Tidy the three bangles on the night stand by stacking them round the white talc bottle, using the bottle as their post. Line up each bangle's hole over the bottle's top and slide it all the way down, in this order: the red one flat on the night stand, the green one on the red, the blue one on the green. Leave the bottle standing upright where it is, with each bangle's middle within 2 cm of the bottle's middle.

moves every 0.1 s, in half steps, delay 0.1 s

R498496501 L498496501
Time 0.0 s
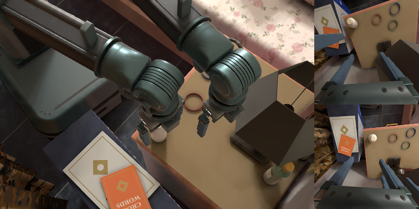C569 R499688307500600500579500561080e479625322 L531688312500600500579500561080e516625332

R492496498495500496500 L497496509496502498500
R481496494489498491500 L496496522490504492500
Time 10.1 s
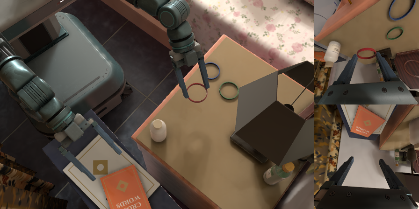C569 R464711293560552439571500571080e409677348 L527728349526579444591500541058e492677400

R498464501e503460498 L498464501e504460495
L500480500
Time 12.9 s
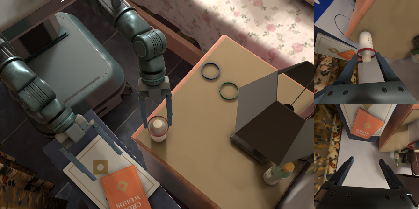C569 R464718293559554441571500571080e410685347 L497734325504581441600500506058e479685381

R500548500e502546499 L498550501e502546499
R498550501e502546499 L498552501e501546497
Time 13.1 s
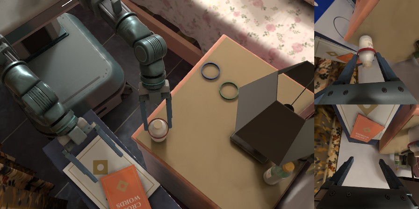C569 R464723293559555441571500570080e410690347 L497739325504581442600500506058e479690381

R498548501e500546500 L498550501e502546499
R499548503e500546500 L500550500e502546499
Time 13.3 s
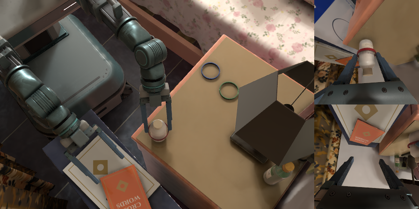C569 R464728293559555441571500570080e410695347 L497744325504581442600500506058e479695381

R499544503e498546501 L500546500e501546502
R498532501e497542502 L500534500e500542507
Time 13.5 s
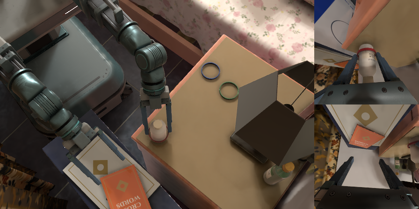C569 R464733293559554441571500571080e410700348 L497749325504581441600500506058e479700381

Re497524502 L498516501e499524506
Le499506503
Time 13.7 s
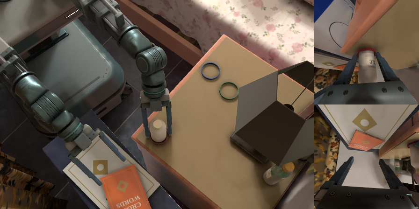C569 R464736293560553440571500571080e409703348 L497753324504580440600500507058e479703382

R500498500
hold
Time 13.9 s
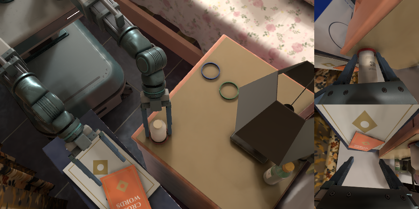C569 R464736293560553440571500570080e410702348 L497753325504580440600500506058e479702382

hold
L499498503500500500522
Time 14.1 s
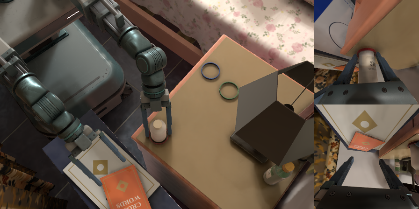C569 R464736293560553440571500570080e410702348 L497753325504580440600500506058e479702381

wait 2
L500498500
hold
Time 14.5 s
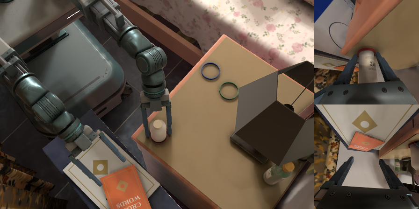C569 R464736293560553440571500570080e410702348 L497753325504580440600500506072e479702382

hold
hold
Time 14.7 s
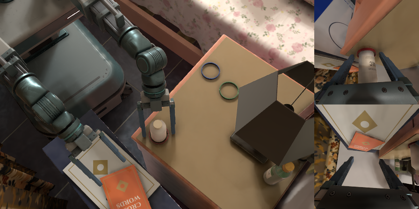C569 R464736293560553440571500570080e410702348 L497753325504580440600500506080e479702382

L498488518492500498500
L501478540484500499500
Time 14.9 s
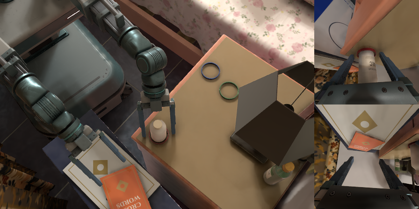C569 R464736293560553440571500570080e410702348 L497753325504580440600500506080e479702383

R499496503 L519468560479498498500
L545466562477496499500
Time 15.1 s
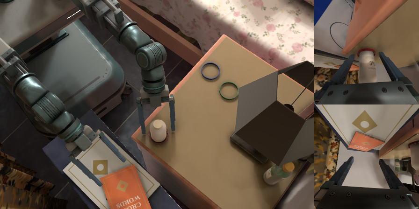C569 R464736293560553440571500571080e410702348 L497750330504576435600500506080e479702392

L570474556484490499500
L585488546492484498500
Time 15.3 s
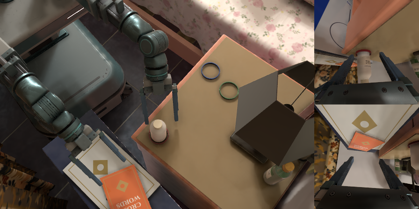C569 R464736293560553440571500571080e410702348 L503747336506571429600500508080e483702399

L593496540497478499500
L596498541500474500500
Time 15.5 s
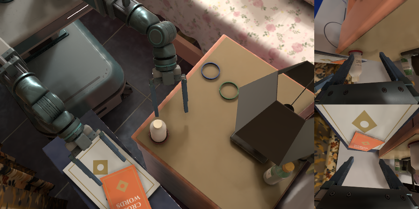C569 R464736293560553440571500571080e410702348 L512746341511569429599500515080e488702402

L595498544500470500500
L594498545499468498500
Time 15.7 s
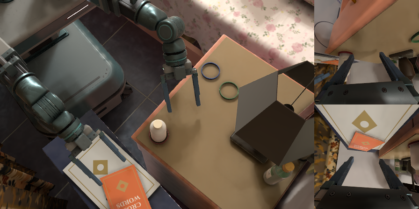C569 R464736293560553440571500571080e410702348 L523746345517570430597500524080e493702404

L593498548499470498500
L592498549500474500500
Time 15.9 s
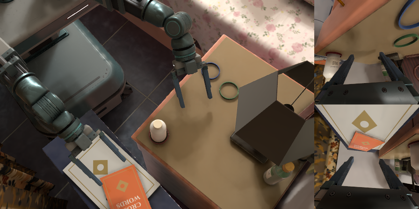C569 R464736293560553440571500571080e410702348 L533746350525569433594500535080e498702406

L585498546500478500500
L578498543501484497500
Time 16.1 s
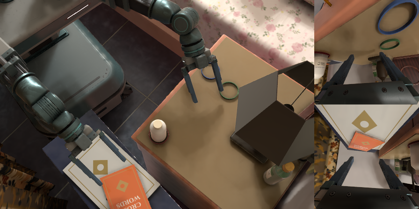C569 R464736293560553440571500571080e410702348 L544746356532569435589501545080e503702409

L561498536501490497500
L545498527500494500500
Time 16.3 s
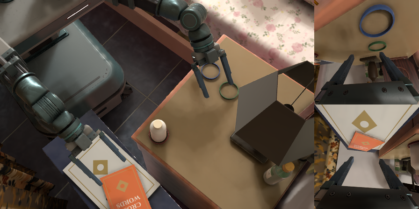C569 R464736293560553440571500571080e410702348 L550746359534569437588500548080e508702411

L525498515
hold
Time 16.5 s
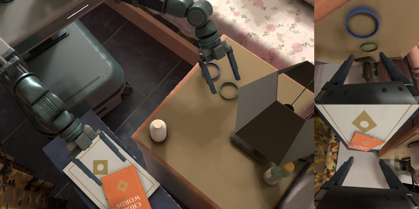C569 R464736293560553440571500571080e410702348 L555746361535570437587500549080e511702412

hold
hold
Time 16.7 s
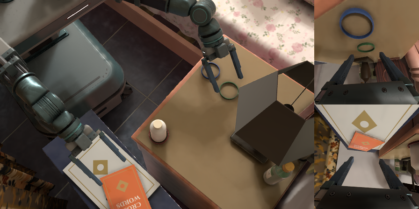C569 R464736293560553440571500570080e410702348 L555746361535570437587500549080e511702412

L500508493506500501500
L505518487511500505500
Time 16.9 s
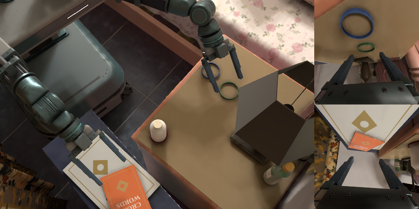C569 R464736293560553440571500570080e410702348 L555747360535572439587500549080e511702411

L508522483513500508500
L507522488513500508500
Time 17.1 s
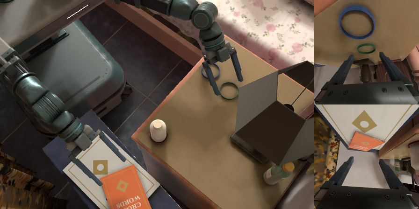C569 R464736293560553440571500570080e410702348 L556749359533575442587500549080e513702407

L504520492512500507500
L501514494511500505500
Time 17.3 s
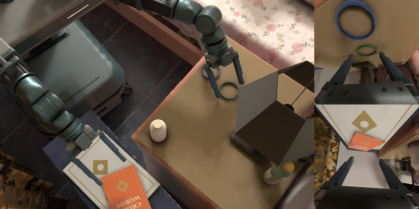C569 R464736293560553440571500570080e410702348 L556752358531578446587500549080e515702404

hold
L498500501
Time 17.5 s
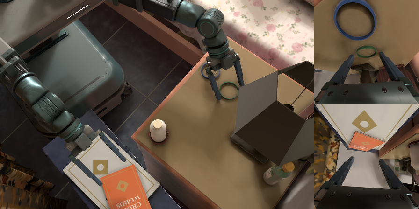C569 R464736293560553440571500571080e410702348 L556753358530580448587500549080e516702403

hold
L498498501500500500475
hold
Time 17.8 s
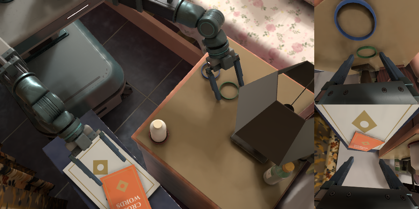C569 R464736293560553440571500570080e410702348 L556753358530580448587500549080e516702403

L500498500
hold
hold
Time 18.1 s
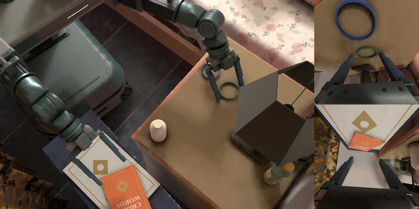C569 R464736293560553440571500570080e410702348 L556753358530580448587500549080e516702403

hold
hold
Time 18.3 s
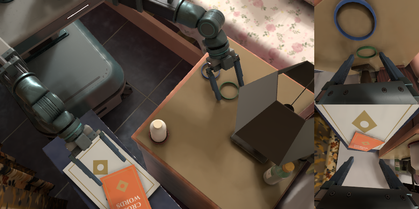C569 R464736293560553440571500570080e410702348 L556753358530580448587500549064e516702403

hold
hold
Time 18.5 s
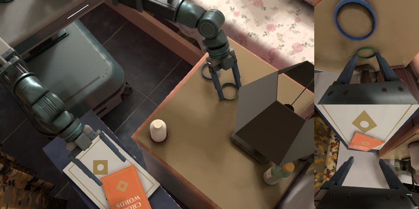C569 R464736293560553440571500570080e410702348 L556753358530580448587500549058e516702403

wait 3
R498494501 L498494501
R498484501e499488498 L498484501e499488503
R498470501e499472498 L498468501e501472502
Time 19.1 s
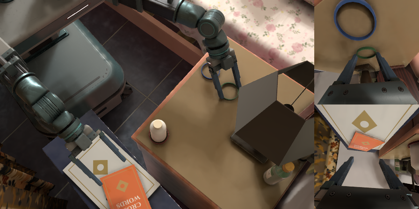C569 R464736293560553440571500571080e410701348 L556752358530580448587500549058e516701403

R498454501e500460500 L498454501e499460503
R498442501e497454502 L498442501e498454504
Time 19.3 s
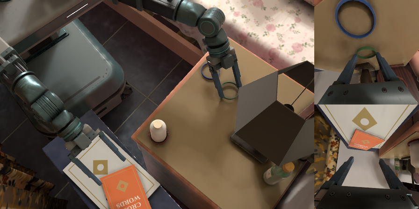C569 R464732293560553440571500571080e410697348 L556749358530580448587500549058e516697403

R500436500e495452503 L498436501e496452508
R500440500e497454502 L498438501e497454507
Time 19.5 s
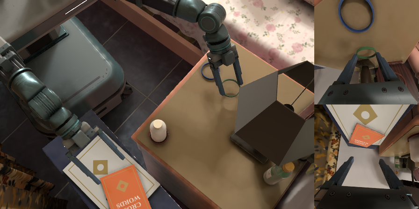C569 R464726293560552440571500571080e409692348 L556743358530579447587500549058e516692403

R498442501e498454501 L500442500e499454503
R498444501e498454501 L500444500e501454502
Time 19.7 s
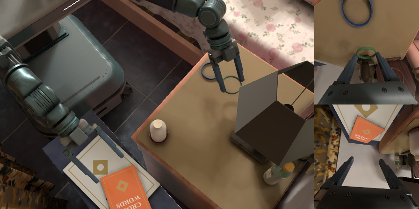C569 R464721293560552439571500571080e409687348 L556738358531579447587500549058e516687404

R498446501e499454498 L500444500e500454500
R498446501e499454498 L498442501e498454501
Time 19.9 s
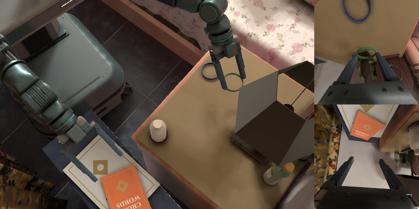C569 R464716293561551439571500571080e409682348 L556733358530579447587500549058e516682404

R498446501e499454498 L497442499e498454501
R498452501e501454497 L498450501e502454499
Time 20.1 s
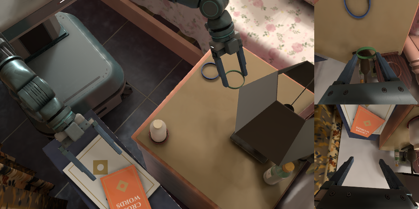C569 R464711293560552439571500571080e409677348 L556728358531579447587500549058e516677404

R500464500e502460496 L498462501e505460494
R500480500
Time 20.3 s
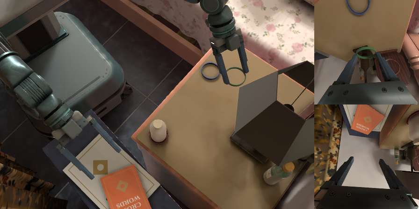C569 R464707293560553440571500571080e409673348 L556724358530579447587500549058e516673403

hold
hold
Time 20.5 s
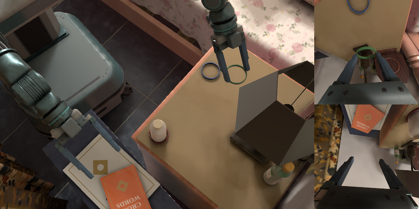C569 R464705293560553440571500570080e410672348 L556722358530580448587500549058e516672403

L474496486500506500500
L447496469500512500500
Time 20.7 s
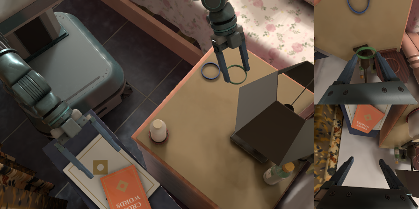C569 R464706293560553440571500570080e410672348 L556722358530580448587500549058e515672402

L421496455500516500500
L409498449500520500500
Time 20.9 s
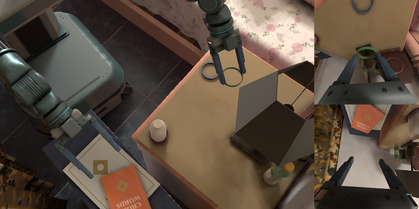C569 R464705293560553440571500570080e410672348 L547722352526580446590500543058e510672399

L403496443498522501500
L403496443498522501500
